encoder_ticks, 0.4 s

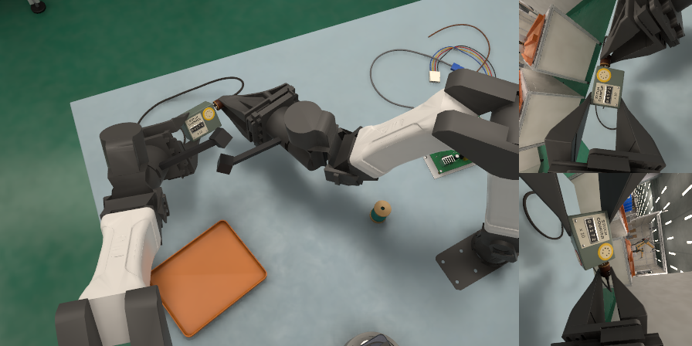R joints 40 22 132 -51 118 101, 484 1 907, 96 19 -21, 22 -5 97, 17. L joints 18 7 127 -7 74 104, 469 76 911, 65 -50 -58, -67 -2 -74, 44. Camera 52 183 1691, 34 -20 -92, -49 -87 1
2503,2296,3555,1471,3391,3203,17,2252,2130,3493,1964,2893,3226,44

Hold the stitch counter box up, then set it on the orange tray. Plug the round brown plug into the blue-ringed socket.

2504,2296,3554,1472,3397,3210,7,2257,2130,3493,1954,2903,3210,34
